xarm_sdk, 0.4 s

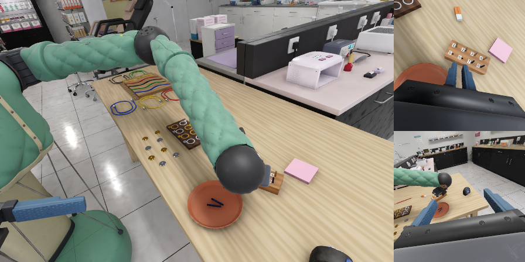R 691 -365 301, 89 40 -22, 43 -90 8, 110. L 910 -47 77, 13 64 -76, 98 -20 1, 13. Camera 865 -446 511, -16 80 -57, 99 13 -10
right.set_servo_cartesian([691.5, -364.8, 300.9, 161.1, -76.3, 43.8])
right.set_gripper_position(850)
left.set_servo_cartesian([910.0, -46.7, 77.1, 179.5, -41.0, 79.0])
left.set_gripper_position(98)

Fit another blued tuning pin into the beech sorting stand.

right.set_servo_cartesian([690.9, -365.3, 300.9, 160.8, -76.3, 44.1])
left.set_servo_cartesian([883.4, -57.8, 79.7, 179.7, -20.9, 102.3])
